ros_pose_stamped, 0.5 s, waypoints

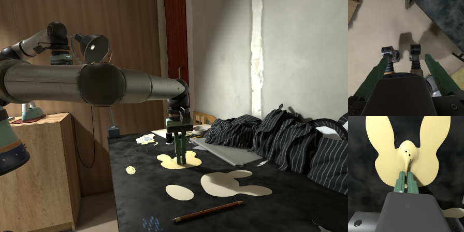R 365 -553 14, 1 0 -100, 55 -84 1, 5. L 342 -65 254, 0 0 -100, 0 -100 0, 80. Camera -241 -841 266, 88 45 -16, 44 -89 -5
right_pose: {position: {x: 0.3650, y: -0.5527, z: 0.0144}, orientation: {x: 0.958, y: 0.286, z: 0.005, w: 0.002}}
right_gripper: {position: 0.0049}
left_pose: {position: {x: 0.3419, y: -0.0651, z: 0.2542}, orientation: {x: 1.000, y: 0.001, z: 0.000, w: 0.000}}
left_gripper: {position: 0.0800}

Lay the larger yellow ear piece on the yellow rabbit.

right_pose: {position: {x: 0.3648, y: -0.5525, z: 0.0189}, orientation: {x: 0.958, y: 0.286, z: 0.005, w: 0.003}}
right_gripper: {position: 0.0259}
left_pose: {position: {x: 0.3417, y: -0.0650, z: 0.2545}, orientation: {x: 1.000, y: 0.001, z: 0.000, w: 0.000}}
